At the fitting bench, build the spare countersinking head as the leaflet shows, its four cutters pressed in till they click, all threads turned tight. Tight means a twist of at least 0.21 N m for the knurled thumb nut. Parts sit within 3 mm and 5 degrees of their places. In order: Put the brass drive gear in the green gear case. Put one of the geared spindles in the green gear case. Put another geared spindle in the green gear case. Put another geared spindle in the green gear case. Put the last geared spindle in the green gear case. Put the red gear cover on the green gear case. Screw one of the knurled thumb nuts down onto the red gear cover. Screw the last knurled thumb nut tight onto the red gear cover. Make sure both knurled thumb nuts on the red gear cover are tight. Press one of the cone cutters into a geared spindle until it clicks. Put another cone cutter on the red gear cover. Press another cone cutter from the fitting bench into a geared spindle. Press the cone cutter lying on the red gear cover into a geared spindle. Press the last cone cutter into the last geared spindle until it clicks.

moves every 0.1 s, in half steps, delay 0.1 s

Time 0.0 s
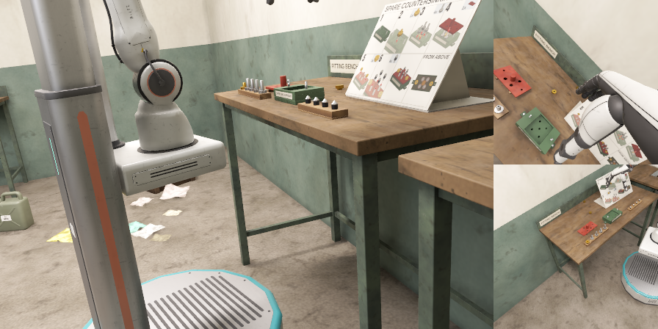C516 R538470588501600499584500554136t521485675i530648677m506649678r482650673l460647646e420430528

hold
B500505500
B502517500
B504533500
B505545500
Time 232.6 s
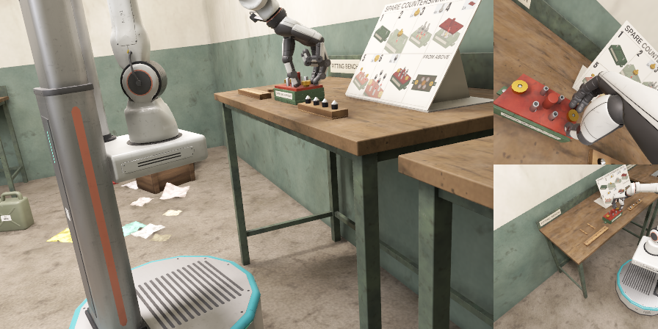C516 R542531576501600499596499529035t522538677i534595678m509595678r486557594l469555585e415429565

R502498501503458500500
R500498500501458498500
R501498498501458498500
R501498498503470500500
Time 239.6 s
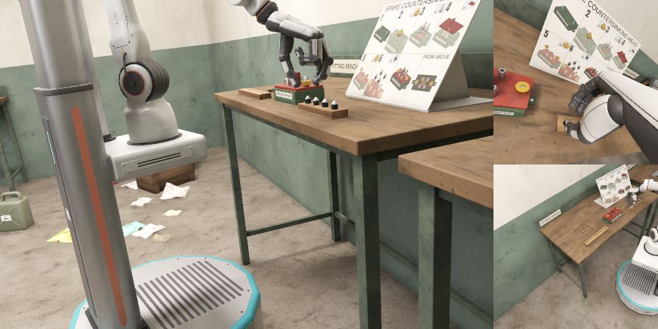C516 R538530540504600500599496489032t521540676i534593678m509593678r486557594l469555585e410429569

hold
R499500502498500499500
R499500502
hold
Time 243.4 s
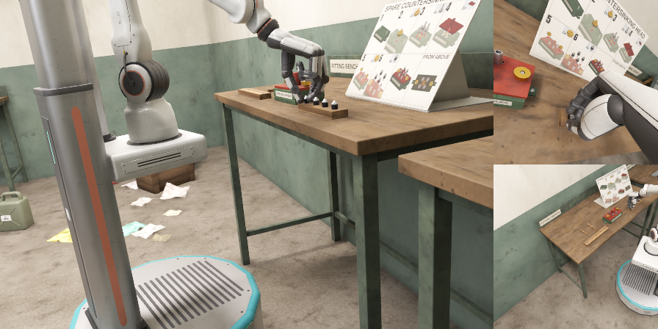C516 R537539539505600499599495489007t521547677i534576678m509575677r486557587l470557578e414429568

R500496500t501509497r500501496l500501497
R500480500t501510497r499501496l500501497
R500458503r499501496l500501497
R502434517i499494498l500501497
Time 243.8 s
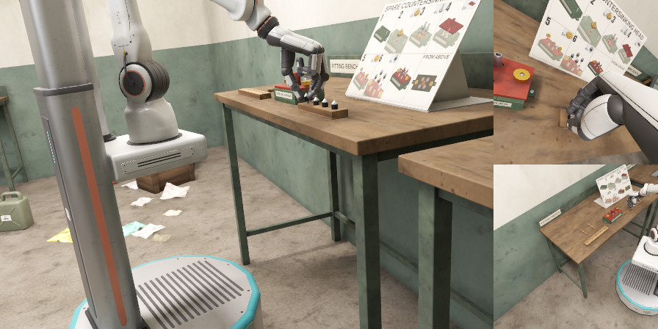C516 R537535539505600499599495489006t520548676i534576678m509575677r486558582l470558574e411429568

R503422538500502503500t502508498r500502498
R506436568501502506500t502509498i498494498m499497499r500502498
R507458592499500507500t502510497m499496498
R509472606501500508500i498493497r499502499
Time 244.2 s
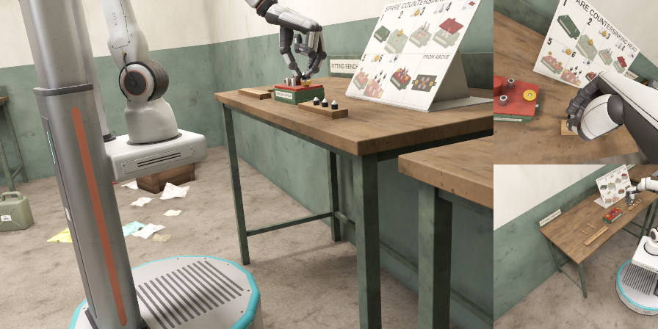C516 R538522552502600499599498488005t520549676i534576678m509575677r486560580l469559572e405430568

R510474609501500508500
R511476610504500508500t502509498m500497499
R511476610504500508500
R510476609504502508500
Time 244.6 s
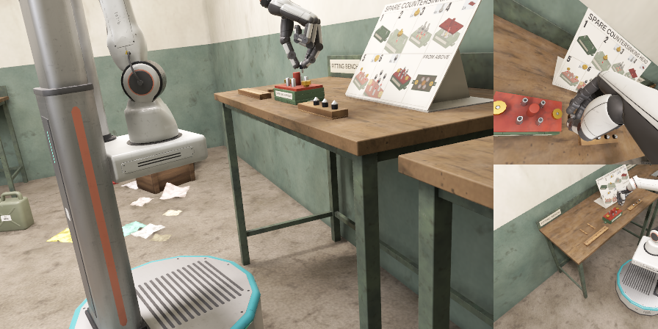C516 R540516576496600499599504487005t520549676i534576678m508575677r485561580l469559572e409430564

R509478606502500507500
R509492600504500508500
R508508585504500508500
R505526552
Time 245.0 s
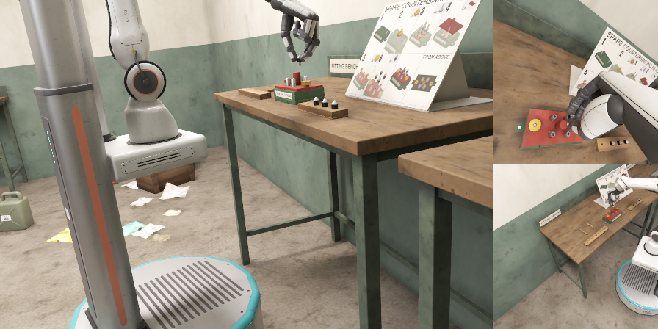C516 R542514597491600500599509486005t520549676i534576678m509575677r485561580l469559572e418429564

R501532521
R498524503
hold
hold
